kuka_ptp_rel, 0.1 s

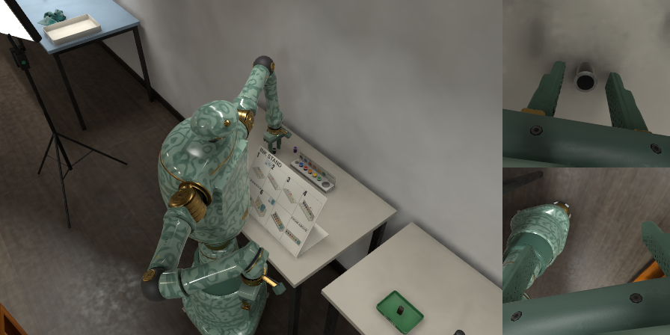R joints 116 84 -89 110 158 -144 85, 352 -449 371, 0 0 -100, 0 -100 0, 110. L joints 5 110 -82 111 85 -10 -19, 93 566 31, 1 0 -100, -52 -85 0, 44. Torso joints 416. Base. Camera 601 -1051 1541, -27 67 -70, 94 34 -3

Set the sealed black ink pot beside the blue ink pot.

L: GRIP(19.0)
